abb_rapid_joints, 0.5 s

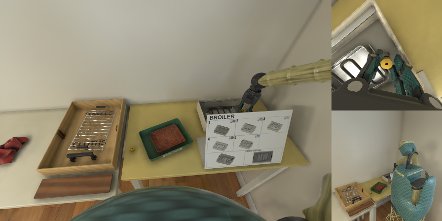R joints 122 51 18 89 118 48 63, 739 -561 77, 0 0 -100, -76 -65 1, 33. Torso joints 778. Base. Head -4 47. Camera 130 -7 767, 68 -5 -73, -7 -100 0
MoveAbsJ [122.2,50.8,18.1,88.8,117.9,48.3,63.4], vmax, fine, tool0;
g_MoveTo 33.4;
Set_torso [778.5];
Set_base [0.0,0.0,0.0];
Set_head [-3.9,47.0];

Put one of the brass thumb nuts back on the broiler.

MoveAbsJ [119.0,55.3,26.1,88.8,111.0,53.1,7.2], vmax, fine, tool0;
Set_torso [777.7];
Set_head [-3.9,47.1];
